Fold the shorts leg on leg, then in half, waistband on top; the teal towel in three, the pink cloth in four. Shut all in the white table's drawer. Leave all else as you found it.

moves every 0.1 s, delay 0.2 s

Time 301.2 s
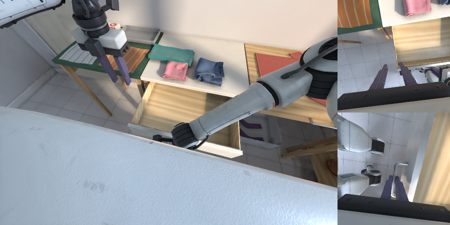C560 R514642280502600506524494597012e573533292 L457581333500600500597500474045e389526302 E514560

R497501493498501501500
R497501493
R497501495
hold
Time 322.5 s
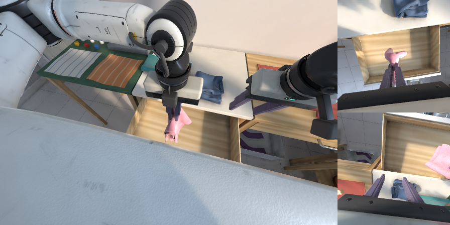C560 R563580301507596528403500525064e624506247 L506590297505600499597495475009e432527323 E514560

L498511485
L498512486
L498513487
L498514488
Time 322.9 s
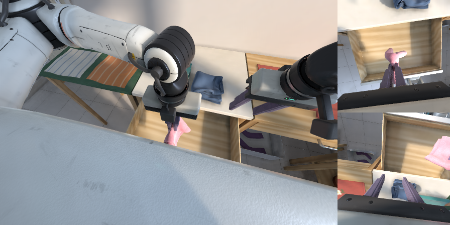C560 R563580301507596528403500525064e624506247 L506595290505600499597495475009e434529323 E514560

L499514489
L499514490
L498515492
L498514493
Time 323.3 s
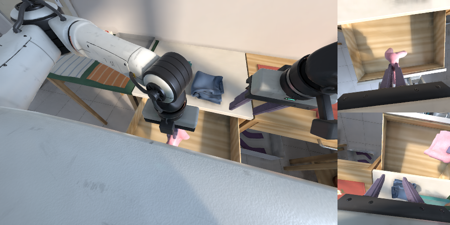C560 R563580301507596528403500525064e624506247 L505601285505600499597495475009e436532323 E514560

L499509496
L500503499
hold
hold
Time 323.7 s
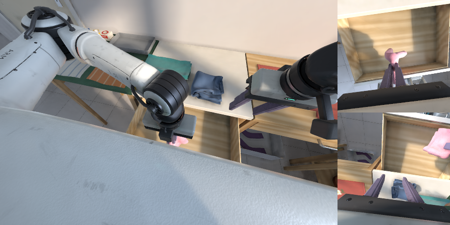C560 R563580301507596528403500525064e624506247 L504606282505600499597495475009e437536323 E514560

hold
hold
hold
hold
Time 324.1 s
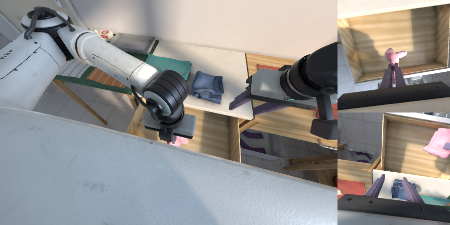C560 R563580301507596528403500525064e624506247 L504606282505600499597495475009e437536323 E514560

hold
hold
hold
hold
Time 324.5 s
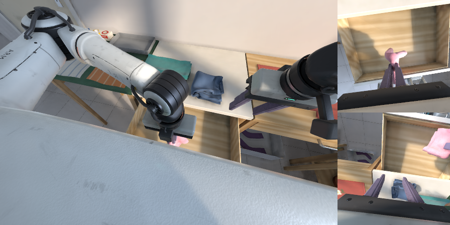C560 R563580301507596528403500525064e624506247 L504606282505600499597495475009e437536323 E514560

hold
hold
hold
hold
hold
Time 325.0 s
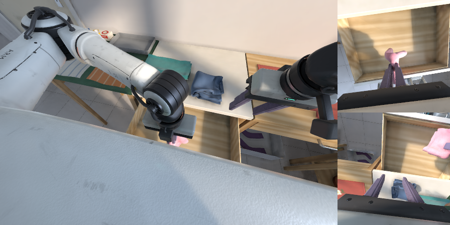C560 R563580301507596528403500525064e624506247 L504606282505600499597495475009e437536323 E514560

hold
L501505498
L502510496
L501512496
L500512497
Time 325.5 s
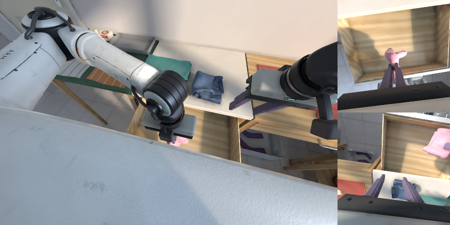C560 R563580301507596528403500525064e624506247 L504607282505600499597495475009e438536323 E514560

L500512497
L500512497
L497513498500500498500
L495514499499500496500
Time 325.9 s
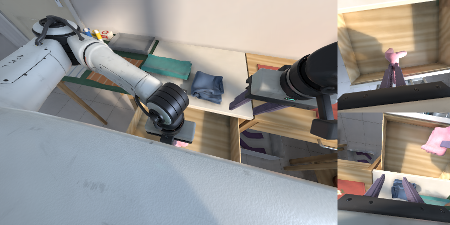C560 R563580301507596528403500525064e624506247 L505612280505600499597495475009e439540323 E514560

L491514500499500496500
L489514501499500496500
L488514501499500496500
L487514501499500495500e471504493
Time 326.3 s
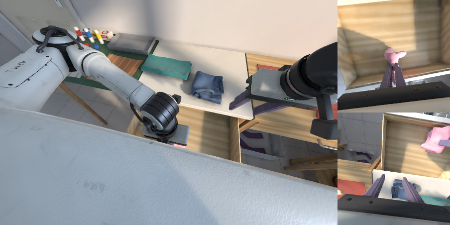C560 R563580301507596528403500525064e624506247 L503618280509600498596490475009e434544322 E514560

L488514502499500495500e471503492
L488513503499500496500e472507490
L487513503499500496500e472505489
L487512503499500496500e471504488
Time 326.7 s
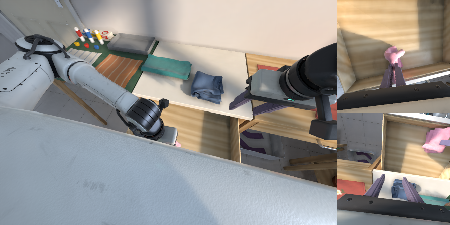C560 R563581301507596528403500525064e624506247 L497625281516599496595483475009e421547319 E514560

L487511504499500496500e471503487
L487512503499500496500e472502486
L487511503499500496500
L488510503499500496500
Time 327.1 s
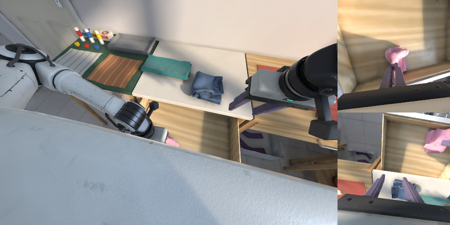C560 R563581301507596528403500525064e624506247 L492630282521598495595479475009e409549314 E514560

L489510503499500497500
L490510502499500497500
L491509502
L491508502500500498500
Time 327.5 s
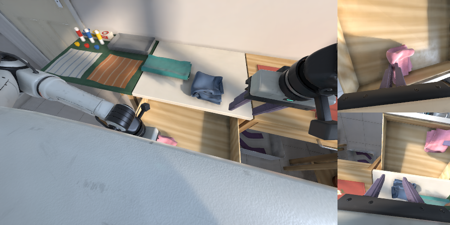C560 R563581301507596528403500525064e624506247 L486635283526596493593473476009e399550308 E514560

L491508503500500498500
L491508503499500498500
L492508502499500498500
L493507502500500498500
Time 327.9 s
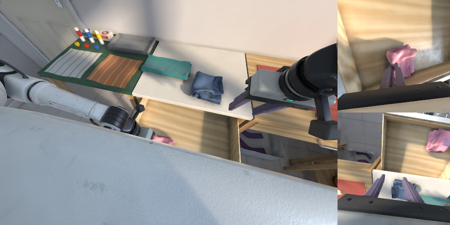C560 R563581301507596528403500525064e624506247 L482639284529595493592470476009e393550303 E514560

L493507502500500498500
L494506502499500498500
L496503501
L499501500500500499500
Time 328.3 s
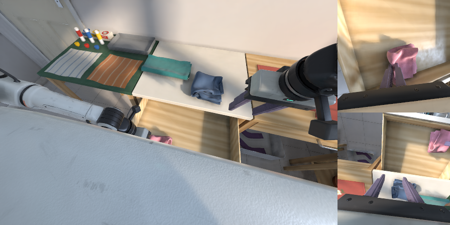C560 R563581301507596528403500525064e624506247 L479643285532594492591467476009e389549300 E514560

hold
hold
hold
hold
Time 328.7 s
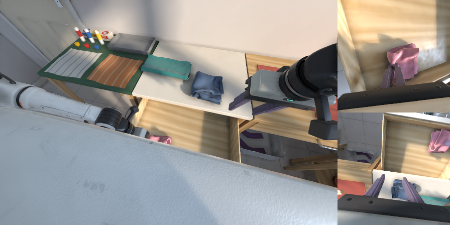C560 R563581301507596528403500525064e624506247 L478643286533594492591465476009e387549298 E514560

L500500499
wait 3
L498500500500500500510
L495501501500500500519
L493501502
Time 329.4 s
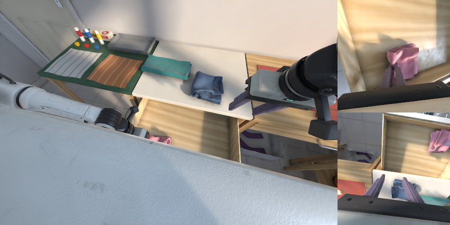C560 R563581301507596528403500525064e624506247 L478643286533594492591466476009e387549298 E514560

L493500502500500500516
L494500502
L493500502500500500508
L493500502
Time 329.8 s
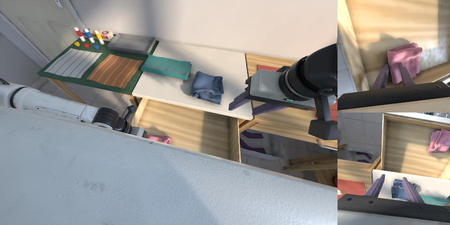C560 R563581301507596528403500525064e624506247 L475644286533594492591466476038e385548296 E514560

L494500501
hold
L499499500
L499494501
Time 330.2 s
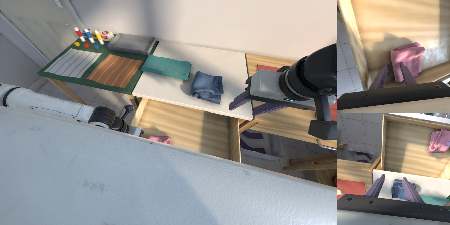C560 R563581301507596528403500525064e624506247 L472644287533594492591466476046e383547294 E514560

L497488502e496491497
L496485502
L497485502
L498484501
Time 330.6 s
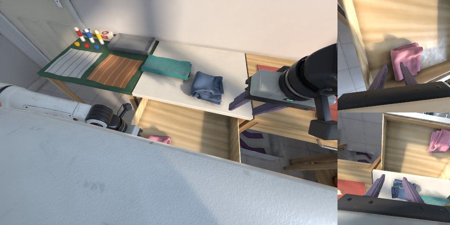C560 R563581301507596528403500525064e624506247 L471640287533594492591466476046e381545293 E514560

L499482502
L500480506501500501500
L502479509502500501503
L505476514503499501500
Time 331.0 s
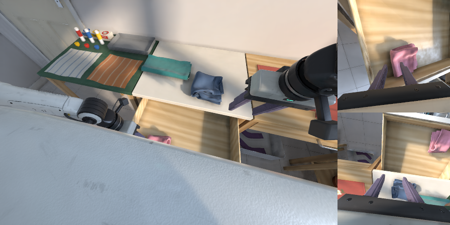C560 R563581301507596528403500525064e624506247 L470632288533594492591466476046e379541290 E514560

L506475520503499501500
L507475523502500501500
L507476525502500501504e506489510
L508477526503499501500e507488511
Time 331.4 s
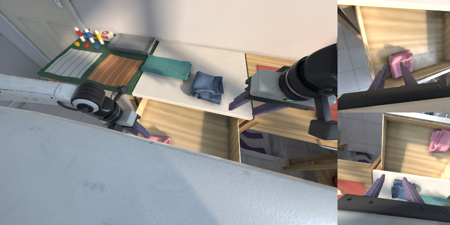C560 R563581301507596528403500525064e624506247 L472622295532595496592468476048e379538291 E514560

L507480524503499501500e507490510
L505488515
hold
L500500501
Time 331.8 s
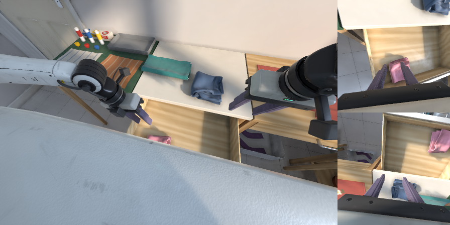C560 R563581301507596528403500525064e624506247 L476613306531595500592470476050e382533295 E514560

hold
hold
hold
L505492511501500500503
L510484523502499500505
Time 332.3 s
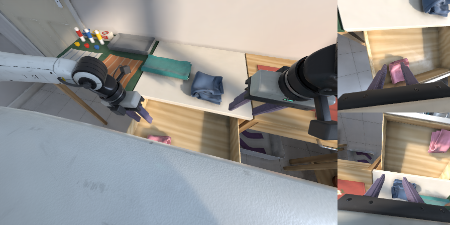C560 R563581301507596528403500525064e624506247 L476612306531595500592470475050e382533295 E514560

L515481528502499500500
L517481530502500501507
L519481531502500501500
L521482531502499500500e521489518
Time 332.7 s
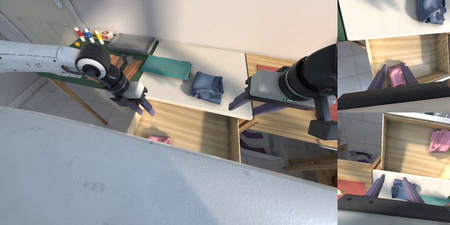C560 R563581301507596528403500525064e624506247 L480607314531595502593471476050e386531300 E514560

L522483531502499500500
L523485531502499501505
R499500501 L524487530502500501500
R498501503 L523489529503500500500
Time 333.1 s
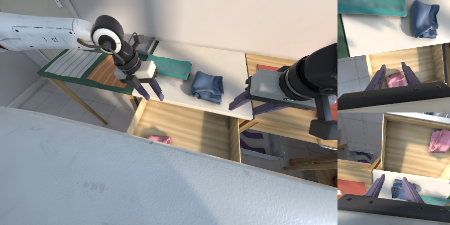C560 R563581301507596528403500525064e624506247 L489598328529595505593473475057e396526308 E514560

R497503506500500499500 L522492527503499500500
R495504509501500498500 L521496525
R493505512501500498500 L521498522502499500500
R492505514501500498500 L520499521502500500503
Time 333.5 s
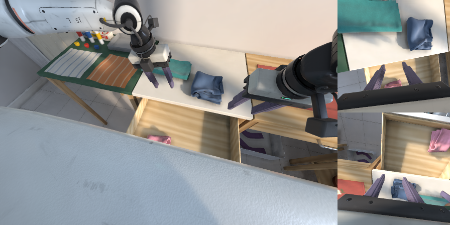C560 R562581302508596528403500525064e623505249 L499594341528596508593474475062e408524315 E514560

R491506517501500498500 L520500520e523497508
R489507519501499497500 L520501519
R488508521501499497500 L521500519501499500500
R487508523502500497500 L521501518501499500503
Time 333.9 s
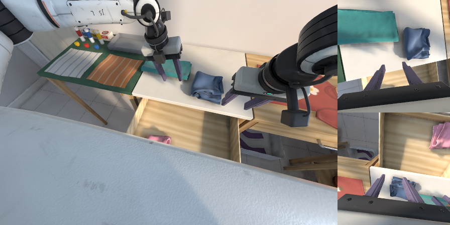C560 R559584308511595530403503526064e618505257 L508593350528596509594475475062e418524319 E514560

R486509524502500496500 L521501518
R486509525502499496500 L521501517502500500500
R486509525502499496500 L521501516
R486509526502500496500e474501521 L521502516
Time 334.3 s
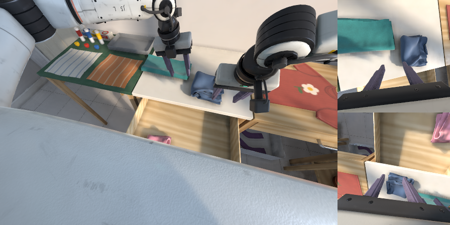C560 R553587318516594531404509525064e609505268 L517594358527596510594476476065e430524322 E514560

R485510526502500496500 L521503515
R485509525502499497500 L521504514
R486509524502499497500 L522504513502499500500
R487508523502500497500 L522504512
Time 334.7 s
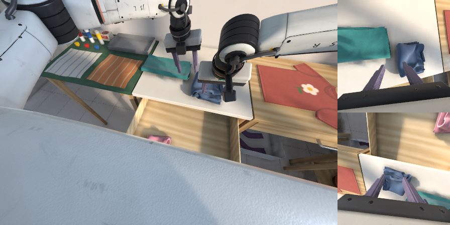C560 R548591328522592533404514525064e597506278 L525594364527596511594476475065e441526323 E514560

R488508521501500497500 L522505511
R489507520501499497500 L522506510
R490506518502499497500 L522507509502500500500
R491505516502500498500 L521507508
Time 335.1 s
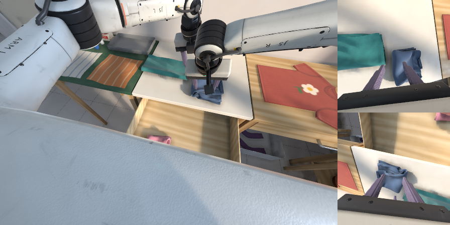C560 R541596340527590535405519525064e587510284 L536597370527596512594477476065e454528322 E514560

R493504513501500498500 L513504505
R494504510 L504501502
R496503506501499499500
R497501504
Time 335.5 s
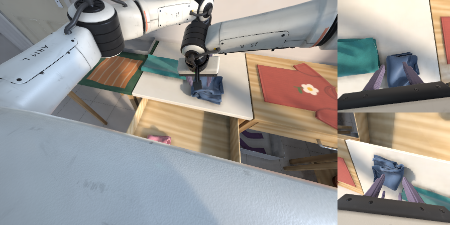C560 R538598347530588536406522525064e579513288 L544600373526596513594477475065e466531320 E514560

hold
hold
hold
hold
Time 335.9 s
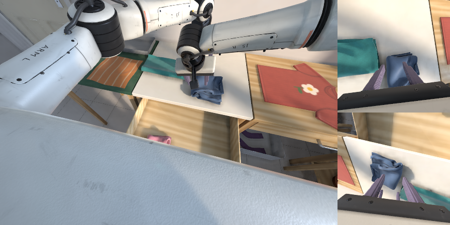C560 R536599349531588537406523524064e577514289 L544599373527595514594477475065e465531320 E514560

hold
hold
R501500499
hold
R500500500
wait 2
R500501500 L500502500
R500504501 L501504500
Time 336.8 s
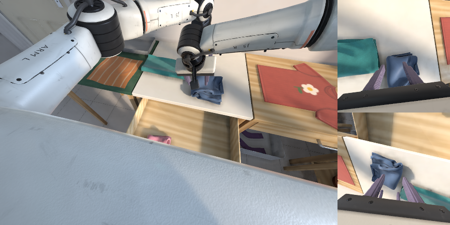C560 R536599349531588537406523524064e577514289 L544599373527595514594477475065e465531320 E514560

R501507501 L501507501
R501510501 L501509501
R501512502 L501512500
R501514503 L501515500
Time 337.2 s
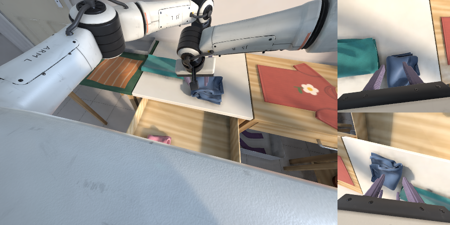C560 R536600349531588537406523524064e577515289 L544601373527595514594477475065e466532320 E514560

R501515503 L501516501
R501517503 L501516502
R501516503 L500516501
R501515503 L500515501
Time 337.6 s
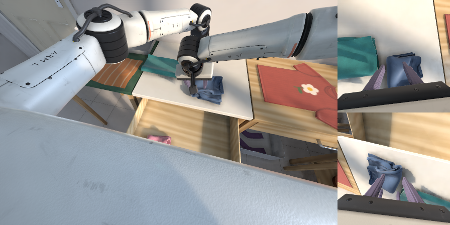C560 R537606350531588537406523524064e576518290 L545607374527595514594477475065e467535319 E514560

R501513502 L501513501
R501510502 L501511501
R501507501 L501507500
R500505501 L501505500
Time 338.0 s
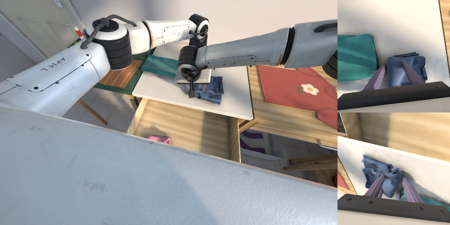C560 R538613351531588537406523524064e575522291 L545614374527595514594477475065e469539318 E514560

hold
hold
hold
R501501500500500500494 L500501500500500500493
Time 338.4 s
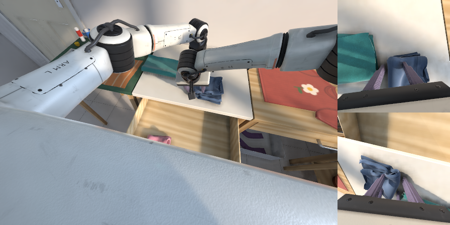C560 R538615352531588537406523524064e575524291 L545616374527595514594477475065e470540318 E514560

R502501500500500500488 L501502500500500500487
R502502499 L502502499
R503502499500500500483 L503502499500500500481
L503502499
R502501500500500500493 L502501500500500500493
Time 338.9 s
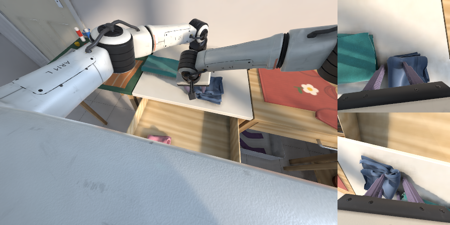C560 R538616352531588537406523524061e575524291 L546616374527595514594477475057e470540318 E514560

R502501500 L502501500
R502501499500500500494 L502501500500500500494
R503501499 L503501500
R503501500500500500493 L503501499500500500493
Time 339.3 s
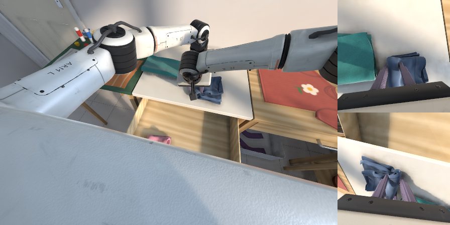C560 R539616351531588537406523524040e576524291 L547617374527595514594477475040e472541317 E514560

R502502500 L502502499
R502502499500501500494 L502502500500500500493
R503502499 L503501500
R503501499499500500493 L503501500500500500492
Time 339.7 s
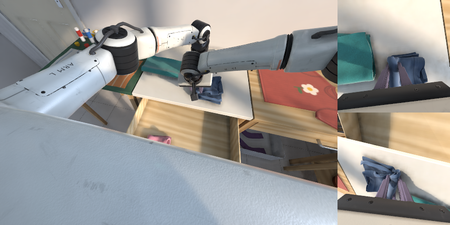C560 R540616351531588537406523524028e577524291 L548617374527595514594477475029e472541317 E514560

R503501499 L503501500
R503501499500500500492 L502501500500500500490
R503501499 L502501499500500500490
R503502499 L502502500
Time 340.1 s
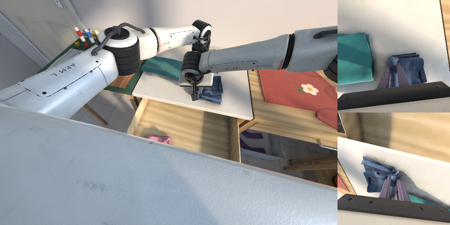C560 R541616351531588537406523524018e577524290 L549617373527595514594477475019e474541316 E514560

hold
hold
L501502500500500500507
R501502499499500500490 L501502500500500500490
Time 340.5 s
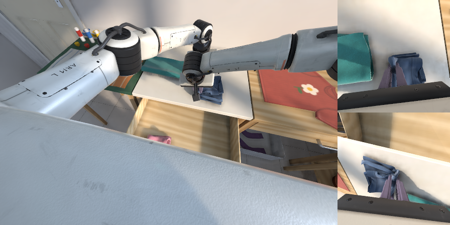C560 R542616351531587538406523524014e578523290 L549616373527595514594477475013e475541316 E514560

hold
hold
L500503501500500500494
R501502499499501500495 L499503501500500501494
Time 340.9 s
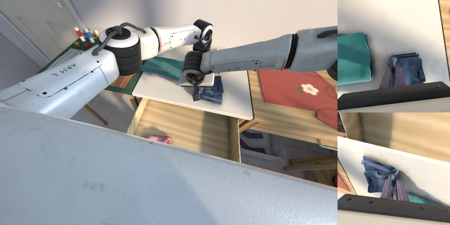C560 R542616351531587538406523524012e578523290 L550616373527595513594477475011e475541316 E514560

R501503499499501500495 L499503501500500501494
R500503499499500501495
hold
L500503501
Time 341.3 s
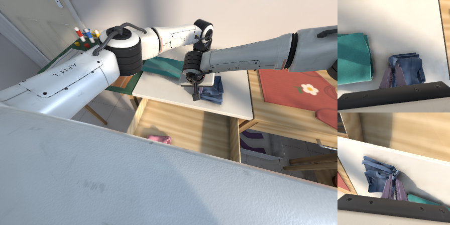C560 R542615351531587537406523525011e578523290 L549616373527595513594477475011e475541316 E514560

hold
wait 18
R501502499 L500502501
R502497499499500499500 L501497500500500499500
R502491498 L502491500
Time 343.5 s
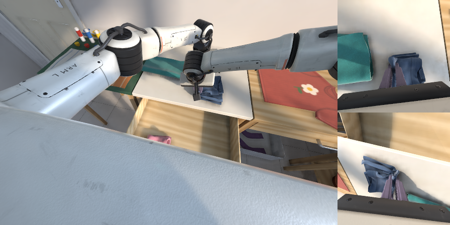C560 R542615351530588537406522524011e579523290 L550616373527595513594477475011e475541316 E514560

R502487498499500498500 L502486499500500499500
R503485498 L502484498500500498500
R503485497500500498500 L502484498
R503485497 L503483497499500498500
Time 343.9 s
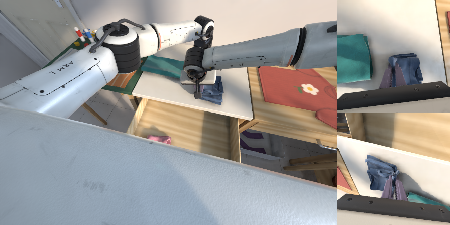C560 R543612350532587537406524524010e579521289 L550612372528595513594476476011e474539316 E514560

R504484497499501498500 L504483497
R504483496 L504482497499500498500
R503482495499500498500 L505481496
R504481495499500498500 L504480496500500498500
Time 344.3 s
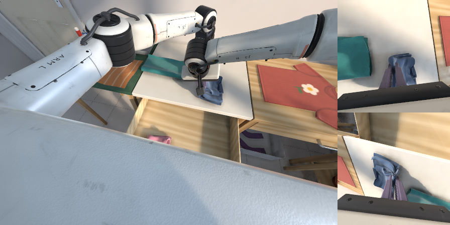C560 R544605349534587536407527524010e580517288 L551605372530594513593473476011e471535318 E514560

R504480495499500498500 L505479495500500498500
R505478494499500498500 L504478495499500498500
R505478493499500498500 L505478494499500498500
R505480493499501498500 L505480493500500498500
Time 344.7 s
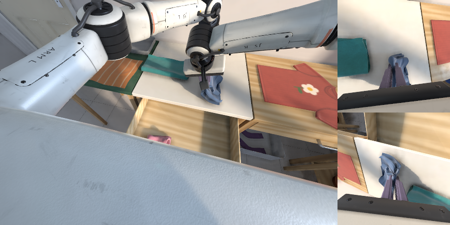C560 R546597347536586535407529524010e581511287 L553597369533594512593471476011e469531318 E514560

R505483492499501498500 L505483492500500498500
R506486491499500498500 L506486491499501498500
R507489489499500498500 L506489489498501498500
R507491486498501498500e504489494 L507491486
